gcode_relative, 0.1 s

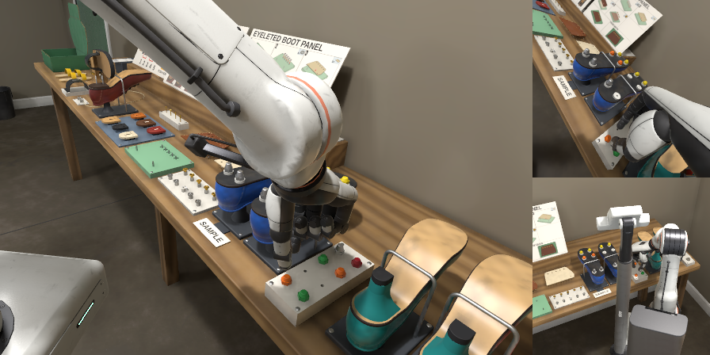R 484 209 89, -1 0 -100, 37 93 -1, 7, tips 21 45 176, 22 87 178, 9 61 105, -14 57 93, -30 56 84. Base. Camera 458 -233 458, -4 88 -48, 100 8 6

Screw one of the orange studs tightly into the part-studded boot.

G91 G1 X0.0 Y-0.2 Z-9.5 A0.0 B0.0 C0.0 S7.6
